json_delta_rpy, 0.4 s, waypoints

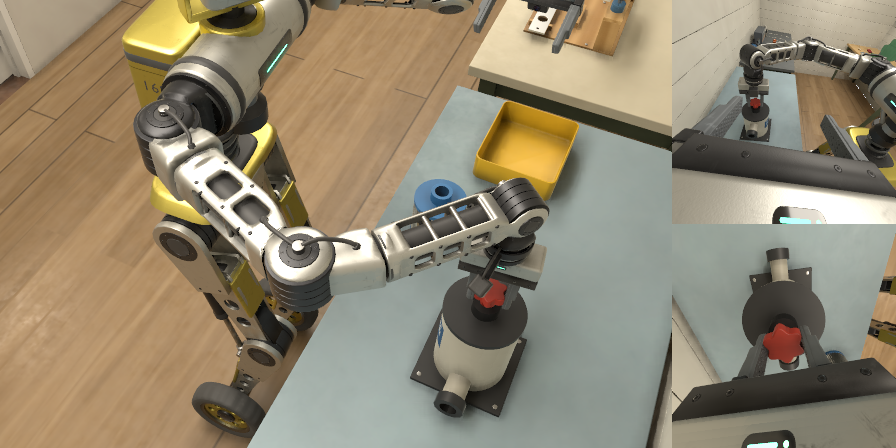R 539 -177 211, 0 0 -100, -100 -4 0, 44. L 464 103 475, -11 -94 -33, -99 14 -7, 110. Base. Camera 539 -800 1114, -23 57 -78, 93 38 0

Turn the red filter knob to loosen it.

{"right": {"position": {"x": -0.3, "y": -0.1, "z": -0.6}, "rotation": {"roll": -0.2, "pitch": -0.5, "yaw": 49.1}, "grip": 0.31}, "left": {"position": {"x": -0.7, "y": -0.9, "z": 0.0}}, "base": {"forward": 0.3, "left": 0.0, "turn_left": 0.0}}
